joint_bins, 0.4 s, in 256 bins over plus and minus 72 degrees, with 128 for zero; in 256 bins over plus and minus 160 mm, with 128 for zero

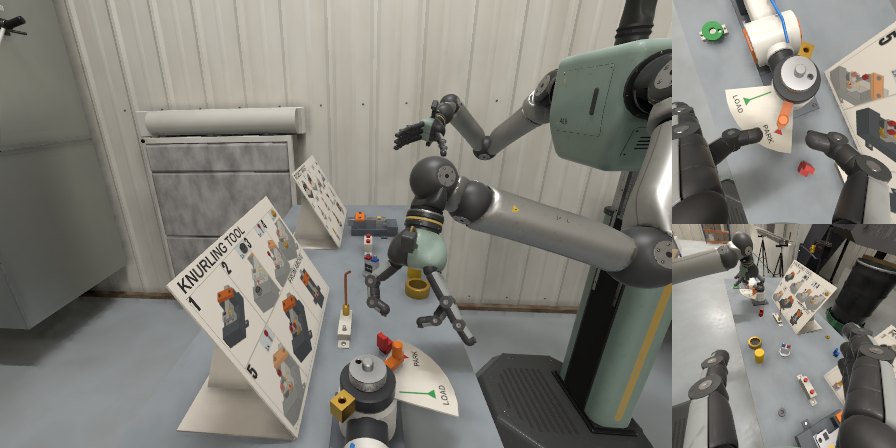R joints 21 48 -1 129 -66 2 149, 506 -120 345, 42 83 -37, 91 -37 21, 126, tips 0 -75 145, 23 74 147, 0 74 147, -23 74 147. L joints 24 31 -8 94 21 -102 135, 606 501 154, 22 46 -86, 91 -42 1, 44, tips 0 32 129, 23 -100 131, 0 -30 131, -23 -95 135. Torso joints 758. Base. Camera 657 925 475, 11 -93 -35, -99 -11 -3

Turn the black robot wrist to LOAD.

128 128 128 128 128 128 128 255 128 128 128 128 128 128 128 128 128 128 128 128 126 125 130 120 129 136 127 63 128 123 128 128 129 130 128 133 128 128 126 126 128 128 128 128
